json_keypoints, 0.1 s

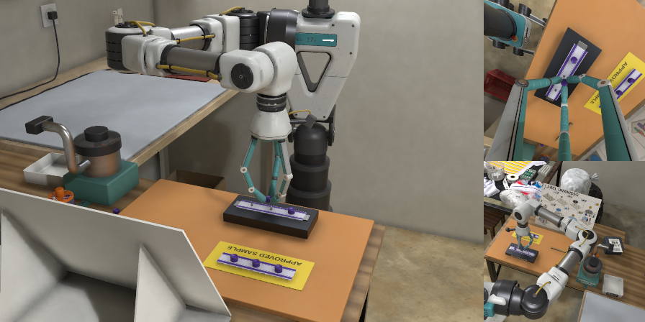R 492 -39 74, 0 0 -100, 99 -16 0, 11, tips 0 -11 199, 10 6 199, -11 6 199. Camera 1480 133 628, -88 -21 -42, -23 97 0
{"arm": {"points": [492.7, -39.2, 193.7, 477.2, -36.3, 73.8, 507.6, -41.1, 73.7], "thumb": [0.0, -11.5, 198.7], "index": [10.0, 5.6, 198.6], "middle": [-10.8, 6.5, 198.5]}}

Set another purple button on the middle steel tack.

{"arm": {"points": [490.8, -36.8, 191.7, 480.7, -34.8, 71.7, 500.5, -37.9, 71.6], "thumb": [0.0, -7.6, 197.4], "index": [3.8, 2.4, 196.1], "middle": [-4.4, 3.4, 196.0]}}
